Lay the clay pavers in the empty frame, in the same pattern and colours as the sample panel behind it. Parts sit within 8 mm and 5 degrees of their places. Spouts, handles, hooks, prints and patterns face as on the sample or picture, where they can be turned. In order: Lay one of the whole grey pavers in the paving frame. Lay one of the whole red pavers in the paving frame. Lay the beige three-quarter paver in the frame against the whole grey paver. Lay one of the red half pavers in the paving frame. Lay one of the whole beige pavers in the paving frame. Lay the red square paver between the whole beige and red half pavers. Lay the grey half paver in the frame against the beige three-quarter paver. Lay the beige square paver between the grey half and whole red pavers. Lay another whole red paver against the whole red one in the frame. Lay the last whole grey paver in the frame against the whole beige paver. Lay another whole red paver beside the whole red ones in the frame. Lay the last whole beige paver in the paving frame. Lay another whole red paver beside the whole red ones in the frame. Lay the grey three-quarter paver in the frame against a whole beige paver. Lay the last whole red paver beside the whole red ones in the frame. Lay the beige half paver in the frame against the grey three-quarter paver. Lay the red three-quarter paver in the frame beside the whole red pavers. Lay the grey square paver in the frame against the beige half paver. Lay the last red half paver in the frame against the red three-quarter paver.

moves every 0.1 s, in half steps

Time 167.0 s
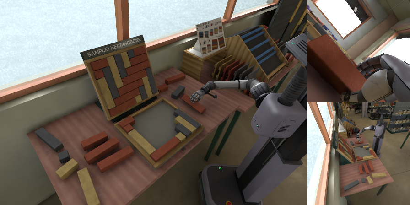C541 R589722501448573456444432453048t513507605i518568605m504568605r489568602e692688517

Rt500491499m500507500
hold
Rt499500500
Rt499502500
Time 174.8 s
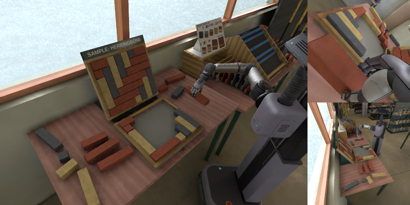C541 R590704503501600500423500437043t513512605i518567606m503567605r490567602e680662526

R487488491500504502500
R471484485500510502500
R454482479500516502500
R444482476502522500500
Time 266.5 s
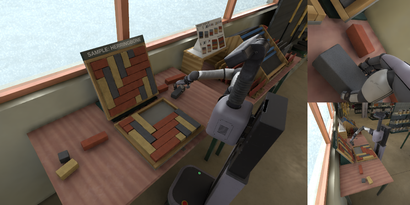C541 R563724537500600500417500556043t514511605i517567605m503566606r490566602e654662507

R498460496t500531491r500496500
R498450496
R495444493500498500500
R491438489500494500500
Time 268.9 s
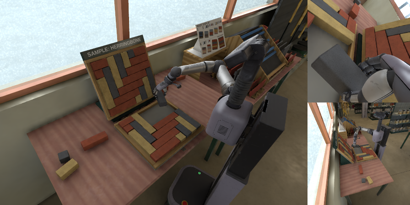C541 R523702489501600500404501471043t512511605i518566605m503567606r490567602e616653514

R442494402500454502500
R443494404500456500500
R449492408500458500500
R454494415500462500500
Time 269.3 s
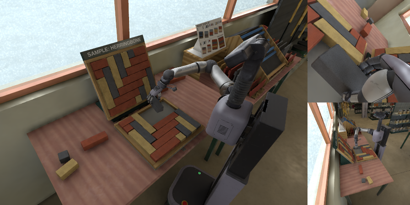C541 R513702474501600500414500448043t512511605i518566605m503567606r490567602e602653512

R463492426500468502500
R470492439500472502500
R479492454500480502500e461508484
R483494466500486500500
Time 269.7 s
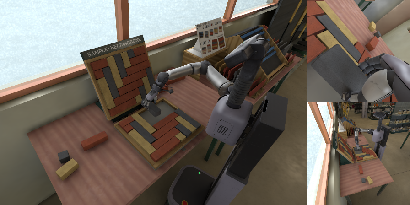C541 R508702464500600500424500435043t512511605i518566605m503567606r490567602e593653508

R490494477
hold
hold
hold
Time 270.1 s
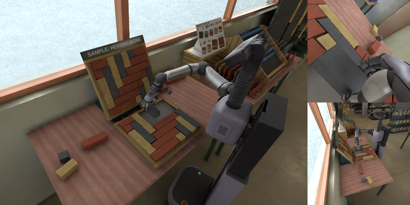C541 R506702462501600500426500433043t512511605i518566605m503567606r490567602e590654507

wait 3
R502492496
hold
hold
R502494496
hold
Rt503531492m501489497
hold
hold
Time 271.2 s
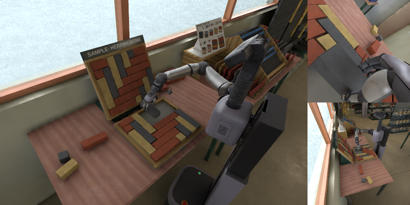C541 R507702461500600500426500433043t513511605i518566605m504566606r490567602e590654507

R500500496
R501512494500498500500
R501538494
R500562496
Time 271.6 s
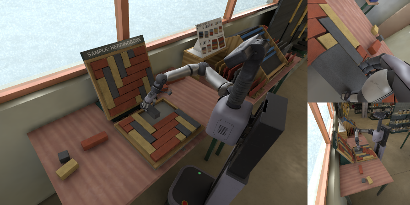C541 R507705461500600499426500432043t513511605i518566605m504566606r490567602e590655507

R502572496
R502568496e494534499
R502554496e494532497
R502542496
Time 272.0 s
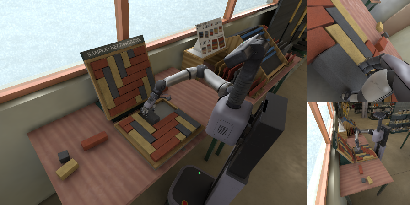C541 R507716461501600499427500432043t513511605i518566605m504566606r490566602e589660507

R500528498
R500518500
R500510500
R500506498
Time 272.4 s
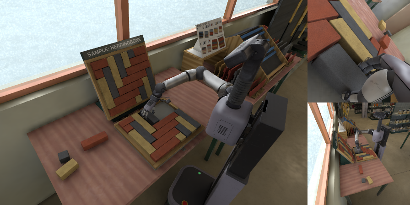C541 R506721461501600499427500432043t513511605i518566605m504566606r490566602e589662507

R500502498
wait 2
R500502498t500524495i499487498m500492498r500497500
Rt500508499i500496499m500497499r500499500
Rt500499500i500501500m500501500r500501500
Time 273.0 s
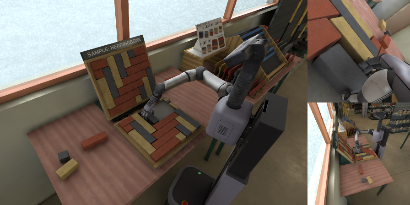C541 R506722461500600499427500432043t513510605i518566605m504566605r490567602e589663507

R502502498t500498500i500502500m500502500r500502500
R502502498t500497500i500503500m500503500r500504500
R502500498498500502500t500497500i500504500m500504500r500505500
R504492500489500511500t500495500i500506500m500506500r500505500
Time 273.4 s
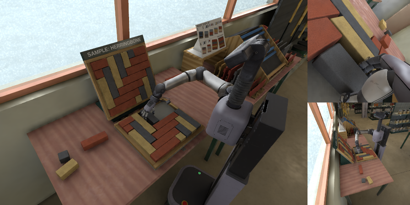C541 R506722461500600499427500432050t513507605i518570605m504569605r490570602e589663507

R504482502479500524500t500497500i500503500m500506500r500503500
R506476503470502533500t499499500m500506500
R504476502468502537500t499501500
R498482496473502531500m500499500
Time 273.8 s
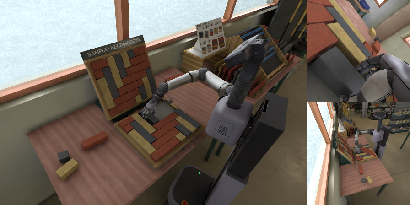C541 R507719461486598486428480434057t513505605i518573605m504576605r490573602e596667510

R489488487t500501500m500497500
R480492480491500511500t500501500
R476496475
R478498478t500503500
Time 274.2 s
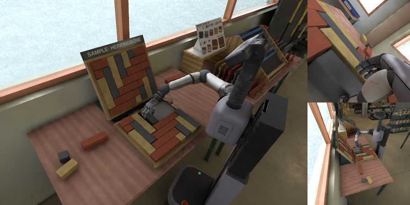C541 R505718460477595479430469436057t512503605i518573605m504573605r490573602e597670510

R484498482t500504500
hold
Rt500504500
hold
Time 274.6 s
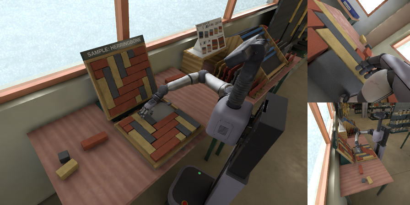C541 R502718457477595479430469436054t513506605i518573605m504573605r490573602e595670509

hold
R504492500t500493500i499508500m500509500r500509500
R508484505502500498500t500490500i499509500m500510500r500510500e512494505
R507468507507500495500t500489500e506480505
R507456507511502489500t500495500e500462504
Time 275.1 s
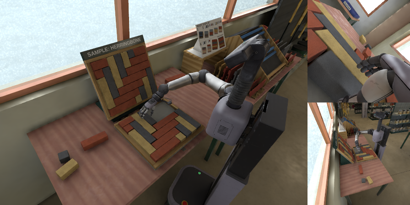C541 R503716458478595480430470436071t512497605i517581605m503582606r490582603e596669509

R511454511509506489500i500501500e505458507
R520460520507510491500e517460510
R534470542505518492500e543470516
R548478561505528494500
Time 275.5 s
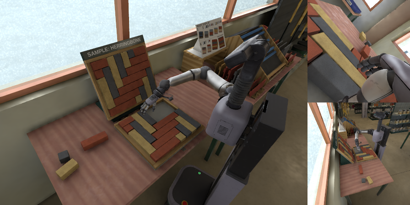C541 R505710460482597484426476437074t513496605i517582605m503583605r490583602e598663511

R562484583505538492500
R570490598505544492500
R575492610505548490500e609480517
R577496614505550490500e609490511
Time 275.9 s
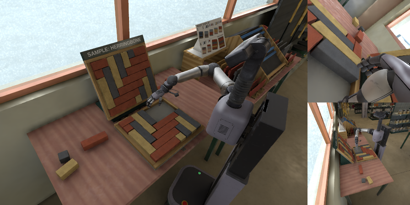C541 R516708476483598491413481455074t512496605i517582605m503583605r490583602e612658514

R577498616505550488500
R572498618505550488500
R570498620503550488500
R568498622503552488500
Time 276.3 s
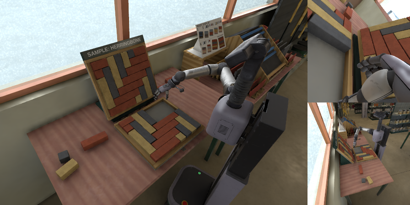C541 R527708495487599497403487480074t512496605i517582605m503583605r490583602e628658514

R566498621501552488500
R564498623501550488500
R562498625499550490500
R559498627499550490500
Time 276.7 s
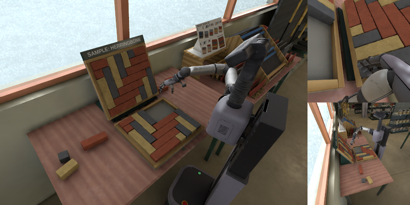C541 R538708514493600500401493507074t512496605i517582605m503583605r490583602e638657513

R557498628499552490500e531506491
R553498628499552488500e521508496
R551500630499552490500
R551498632499552494500
